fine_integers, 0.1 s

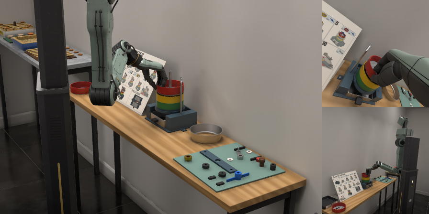R 354 335 193, 22 3 -97, 96 16 23, 0, tips 19 49 148, 26 65 150, 5 60 150, -16 64 144. Base. Camera -81 -2009 966, 18 92 -35, 98 -19 0
35449,33482,19273,19307,22682,2548,0,1943,4876,14812,2550,6534,14979,517,6044,14999,-1573,6444,14443,0,0,0

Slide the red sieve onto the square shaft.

35475,33788,19358,19419,22799,2431,0,1986,8020,13322,2624,4629,14174,655,5046,14398,-1549,6004,14234,22,-1,3
